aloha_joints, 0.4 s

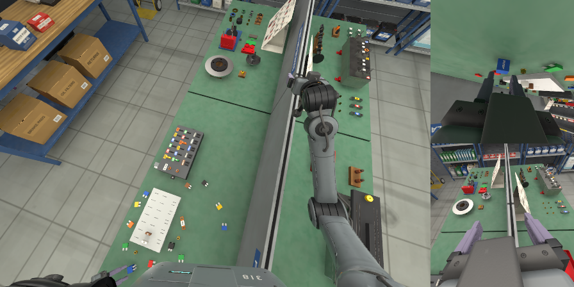R joints 25 20 -11 105 0 -70 20, 684 -314 512, 85 -19 -49, -16 -98 9, 94. L joints -34 54 -81 50 48 48 -150, -128 429 52, 28 -65 -71, 92 39 0, 36. Torso joints 716. Base. Camera 216 3 973, 36 2 -93, 6 -100 0
[-0.601, 0.939, -1.406, 0.866, 0.838, 0.832, -2.615, 0.38, 0.440, 0.357, -0.186, 1.830, -0.003, -1.220, 0.357, 1.00, 0.716, 0.000, 0.000, 0.000]

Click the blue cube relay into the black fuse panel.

[-0.593, 0.891, -1.386, 0.796, 0.823, 0.862, -2.610, 0.38, 0.440, 0.357, -0.184, 1.830, -0.004, -1.221, 0.356, 1.00, 0.716, 0.000, 0.000, 0.000]
